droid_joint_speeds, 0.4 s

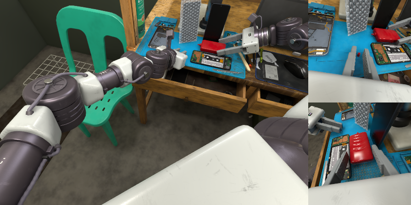R joints -55 96 16 69 8 56 -105, 495 -552 24, 62 60 -50, 70 -72 0, 66. L joints 73 -21 -101 56 -10 -18 -93, 555 -406 13, 43 -80 -42, -88 -47 1, 19. Torso joints 552. Camera 116 -38 489, 48 -25 -84, -47 -88 0

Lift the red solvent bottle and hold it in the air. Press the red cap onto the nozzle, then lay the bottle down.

[0.01, 0.00, -0.01, 0.00, -0.01, 0.00, 0.00, 0.45, 0.00, 0.00, 0.00, 0.00, -0.01, 0.00, 0.00, 0.99, 0.000]
